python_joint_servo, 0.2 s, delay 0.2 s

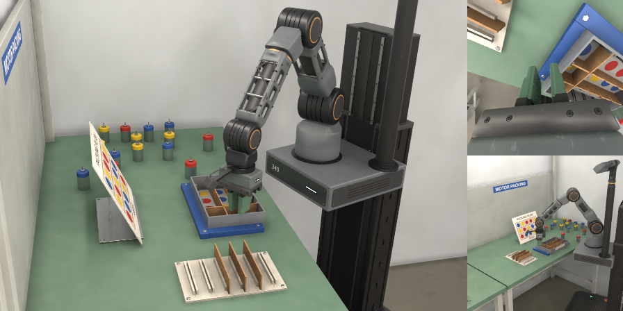R joints -24 30 107 0 44 3, 468 178 97, 0 0 -100, 36 -93 0, 18. Torso joints 487. Base. Camera 1177 1202 770, -51 -76 -40, -84 54 3
arm.servo_j([-0.412, 0.522, 1.860, -0.003, 0.760, 0.051])
arm.gripper.move(0.018)
torso.move(0.487)
base.move(0.000, 0.000, 0.000)

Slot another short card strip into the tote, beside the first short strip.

arm.servo_j([-0.482, 0.611, 1.709, -0.006, 0.819, -0.184])
